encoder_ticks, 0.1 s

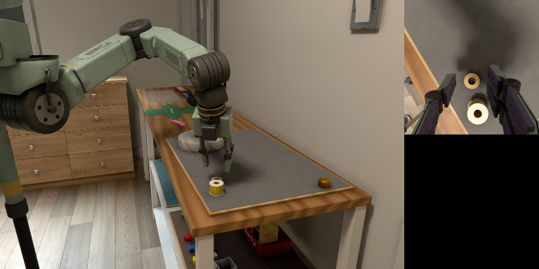R joints -45 112 89 126 84 92 -139, 626 -66 71, 17 28 -95, 85 -53 0, 44. Torso joints 583. Base. Camera 382 -722 369, 29 91 -31, 95 -31 -2
1541,3324,3059,3483,3002,3098,469,44,583,0,0,2048

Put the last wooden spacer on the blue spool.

1545,3314,3077,3487,3019,3090,462,44,583,0,0,2048
